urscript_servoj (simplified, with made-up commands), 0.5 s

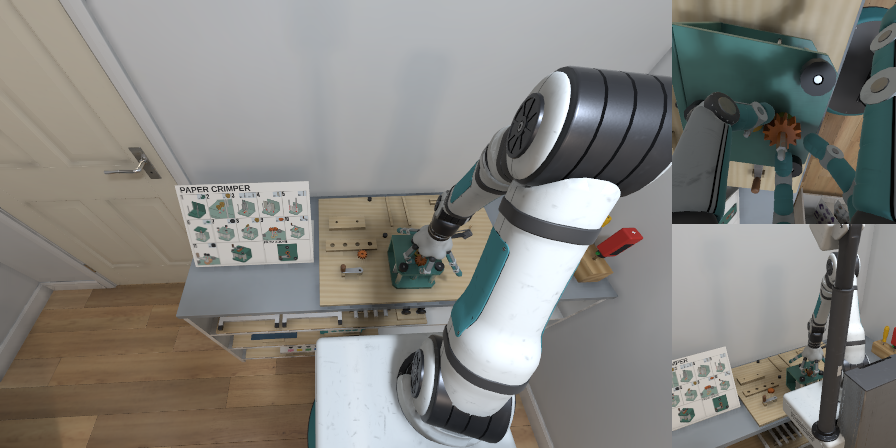R joints 17 21 133 7 26 -158, 422 -97 151, 2 5 -100, -70 71 3, 39, tips 0 -28 146, 106 -35 135, 16 22 146, -17 22 146, -108 -35 134. Torso joints 768. Base. Camera 15 183 905, 59 -3 -81, -5 -100 0
servoj([0.2998, 0.3687, 2.3261, 0.1296, 0.4482, -2.7649])
rq_move(191)
set_thumb([0.000, -0.028, 0.146])
set_index([0.106, -0.035, 0.135])
set_middle([0.016, 0.022, 0.146])
set_ring([-0.017, 0.022, 0.146])
set_little([-0.108, -0.035, 0.134])
set_torso([0.768])
set_base([0.000, 0.000, 0.0000])

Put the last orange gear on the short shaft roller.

servoj([0.3006, 0.2551, 2.3314, 0.1064, 0.5559, -2.7390])
rq_move(190)
set_thumb([0.000, -0.029, 0.146])
set_index([0.112, -0.036, 0.130])
set_ring([-0.017, 0.023, 0.146])
set_little([-0.112, -0.036, 0.130])
